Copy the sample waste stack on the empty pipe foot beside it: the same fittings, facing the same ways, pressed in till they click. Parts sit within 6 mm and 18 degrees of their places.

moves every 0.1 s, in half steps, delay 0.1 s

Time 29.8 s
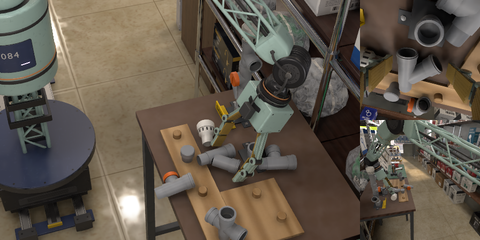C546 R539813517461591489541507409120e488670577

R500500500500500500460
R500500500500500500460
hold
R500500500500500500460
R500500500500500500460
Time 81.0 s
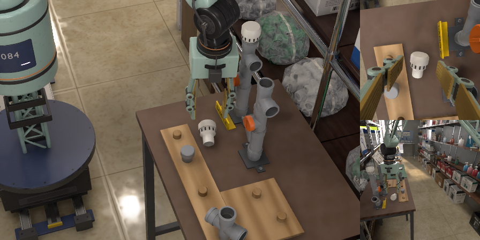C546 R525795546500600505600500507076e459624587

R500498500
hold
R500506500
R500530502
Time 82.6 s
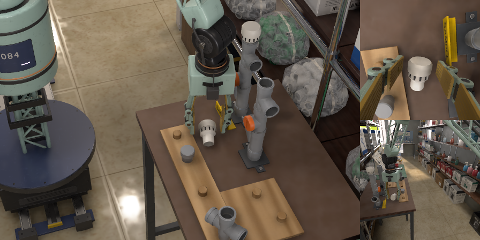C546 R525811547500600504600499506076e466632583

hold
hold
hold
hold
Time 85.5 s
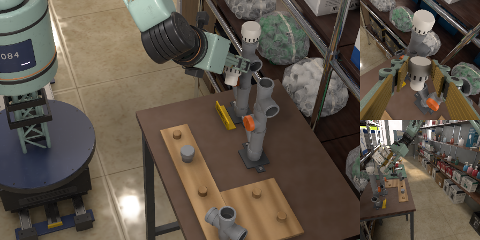C546 R539745541552564557582483445049e435620565

R546424451551532473500
R549434445547530473500
R550464442539526476500
R547494447530522482500
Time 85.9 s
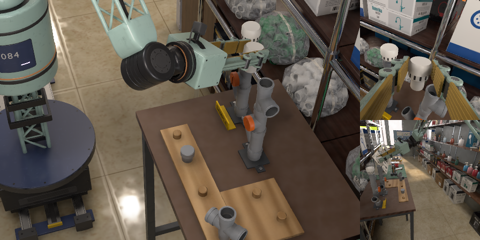C546 R548728531573533559564494424049e432626556

R533522463518516487500
R514530484
R503520495504506497500
R500508498
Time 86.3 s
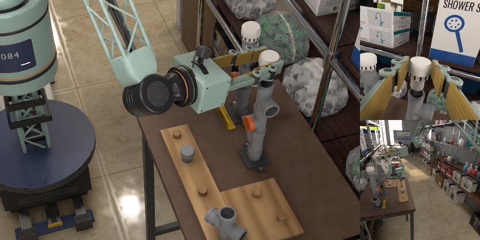C546 R555730523581517555556500417049e436636548

R500502498
hold
hold
hold
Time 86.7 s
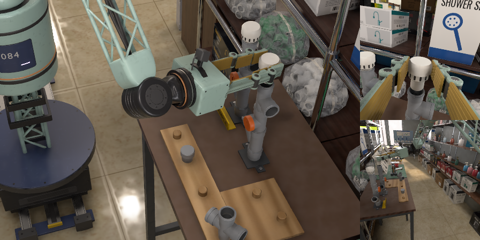C546 R555731523582517554555501417049e436637548

R500502500
R500506500500500498500
R500510500
R500512500
R500512500
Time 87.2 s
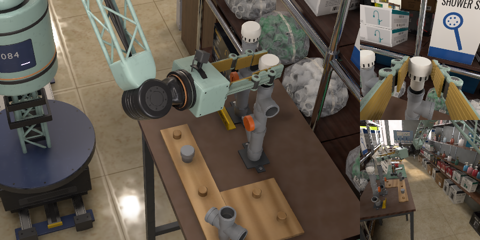C546 R555733523582517554555500417049e436637547

R500512500
R500510500
R500510502
R500512502
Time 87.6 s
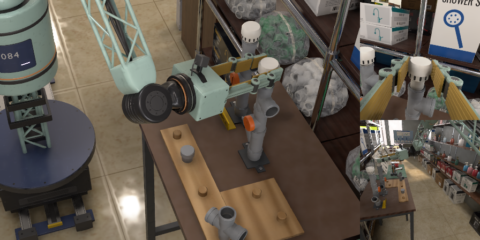C546 R555735523582517554555500417049e437639547

R500512500
R500512500
R500512500
R500510500
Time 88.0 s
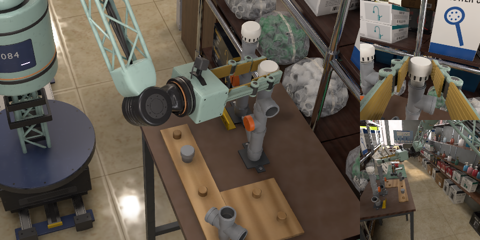C546 R555738523582517554555500417049e437640546

R500508500
hold
hold
hold
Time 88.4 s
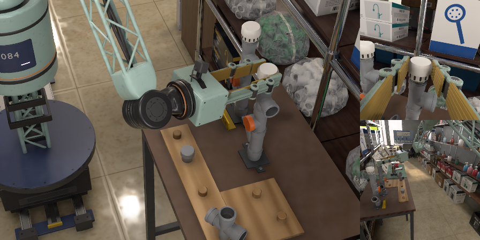C546 R555739523582517554555500417049e438642545

R500504500
R500508500
R502510500
R502514502
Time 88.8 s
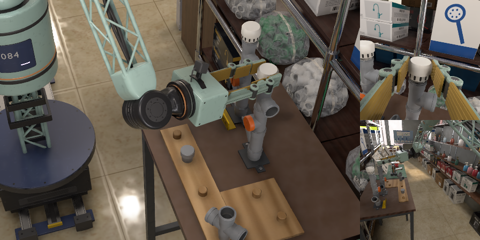C546 R555740523582517554555500417049e438642545

hold
R502516500
R502518500
hold
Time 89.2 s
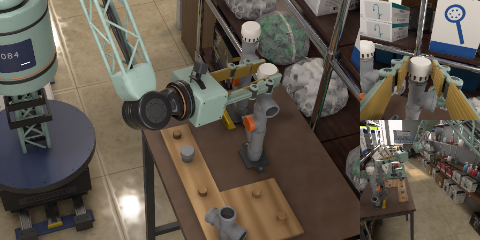C546 R555740523582516554555500417049e438642545

hold
hold
R502506502
R502496502
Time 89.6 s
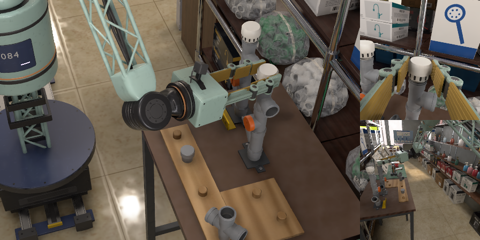C546 R555740523582516554555500417049e438642545

hold
R500494500
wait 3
R500500500
hold
hold
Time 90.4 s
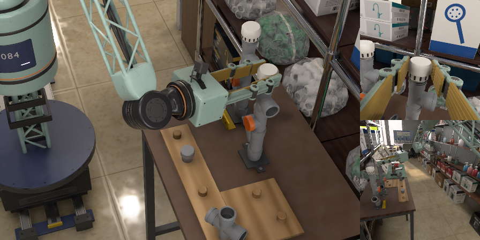C546 R555740523582517554555500417049e438642545

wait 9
R500500500500500500524
hold
hold
hold
hold
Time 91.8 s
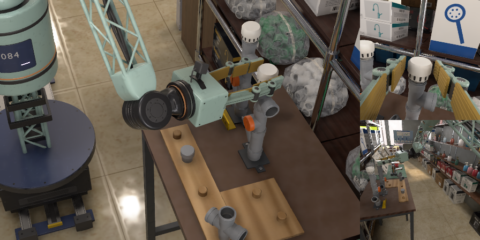C546 R555740523582516554555500417072e438642545

hold
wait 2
R489496492
R475490483
R460488475
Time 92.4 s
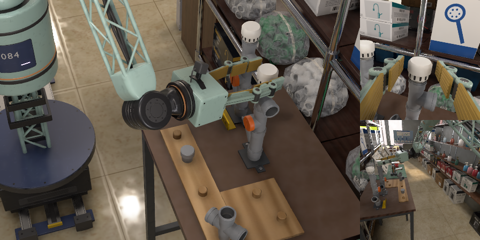C546 R555740523582517554555500417073e437642545

R454486472
R438476475
R429464482
R436454489
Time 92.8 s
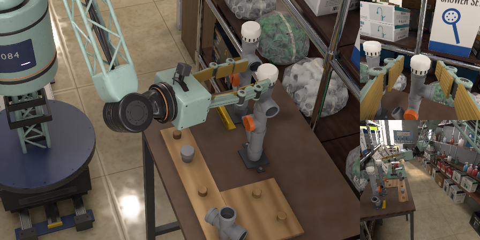C546 R544736517583516554555500416073e430638543

R451454493
R463464495500496502500
R471476494
R485488494
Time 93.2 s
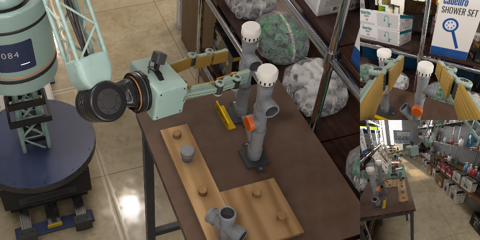C546 R532727515583517553554500416073e421630544

hold
hold
hold
hold
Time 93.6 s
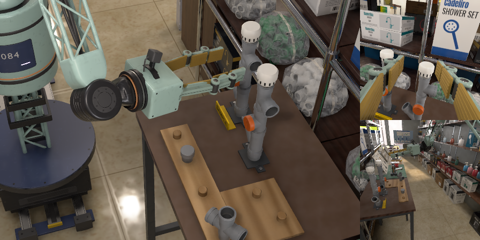C546 R530725515582517554555501417073e420630544

hold
hold
hold
hold
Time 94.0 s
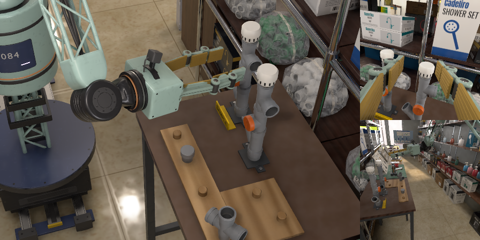C546 R530725515582517555555501417073e420630544

hold
hold
hold
hold
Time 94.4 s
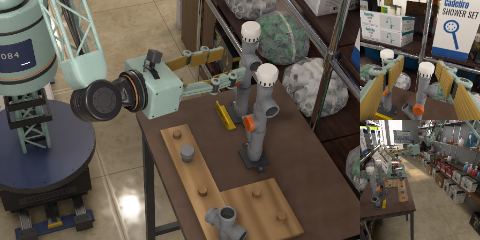C546 R530725515582517555555500417073e420630544

done
